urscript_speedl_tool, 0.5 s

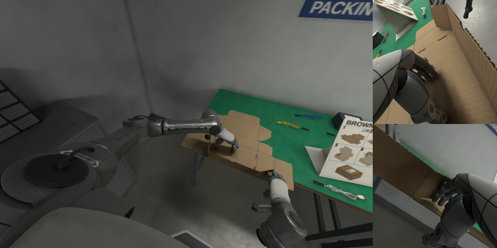R 381 660 250, 18 90 38, 40 -43 81, 67, tips 12 10 134, 24 94 135, 6 94 135, -11 94 131. L 219 653 450, 1 100 1, -97 1 25, 75, tips 11 -5 134, 25 -97 135, 7 -96 135, -11 -97 132. Base. Head 27 45. Camera 1471, 0 70 71, 100 0 0

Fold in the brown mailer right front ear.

speedl(in_tool([0.097, 0.064, -0.016, 0.20, 0.01, 0.01]), a=5) # right
rq_move(181) # right
set_thumb([0.003, 0.029, -0.001]) # right
set_index([0.000, -0.036, 0.000]) # right
set_middle([0.000, -0.036, 0.000]) # right
set_ring([0.000, -0.035, 0.000]) # right
speedl(in_tool([0.000, 0.000, 0.000, 0.00, 0.00, 0.00]), a=5) # left
rq_move(65) # left
set_thumb([0.000, 0.000, 0.000]) # left
set_index([0.000, 0.000, 0.000]) # left
set_middle([0.000, -0.002, 0.001]) # left
set_ring([0.000, 0.000, 0.000]) # left
set_base([0.000, 0.000, 0.000])
set_head([0.00, 0.00])
